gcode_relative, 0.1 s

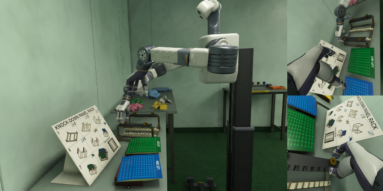R 619 18 955, 0 -1 -100, 48 88 -1, 34, tips 15 22 124, 24 71 126, 7 71 125, -10 40 66, -21 39 59. L 476 294 1174, 0 0 -100, -64 77 0, 96, tips 15 12 123, 21 -106 124, 4 -106 125, -13 -107 122, -28 -104 102. Base. Camera 357 1312 1336, 10 -98 -16, -99 -9 -5

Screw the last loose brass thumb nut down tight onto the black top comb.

T1 G91 G1 X-0.2 Y0.2 Z-0.7 A-0.1 B0.0 C7.5 S33.8
